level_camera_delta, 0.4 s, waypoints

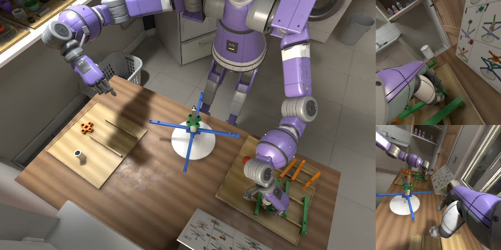R -289 601 515, 26 96 6, 57 -10 -82, 29, tips 15 16 124, 15 77 126, 7 43 74, -10 40 66. L 298 867 147, -3 100 -9, -87 2 50, 7, tips 15 -37 124, 24 -59 125, 5 -59 125, -10 -41 57. Base. Camera 918, -1 86 51, 100 1 0

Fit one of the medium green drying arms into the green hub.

R500500500500500500499t500500500i500500500r500501500 L477456532500512499493t503474489i498513495m500512494r499499499 B500500500
